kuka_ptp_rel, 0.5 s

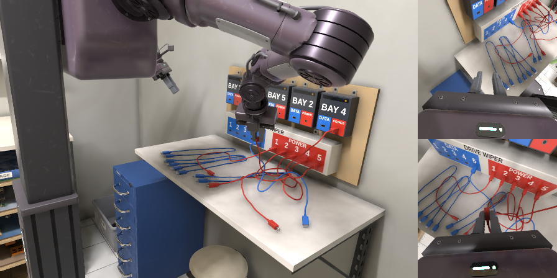R joints 56 59 -81 121 -42 -36 97, 466 -117 169, 48 29 -83, 51 -86 0, 11. L joints 57 98 -75 115 -38 14 65, 450 358 240, 44 -43 -79, -71 -71 0, 23. Torso joints 860. Base. Camera -198 -738 453, 58 75 -31, 80 -59 5

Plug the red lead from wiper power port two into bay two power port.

R: PTP_REL {A1 5.32, A2 -9.71, A3 6.58, A4 -7.58, A5 -19.93, A6 -12.32, A7 32.86}
R: GRIP(0.0)
L: PTP_REL {A1 0.05, A2 0.18, A3 0.04, A4 0.19, A5 -0.03, A6 0.02, A7 0.06}
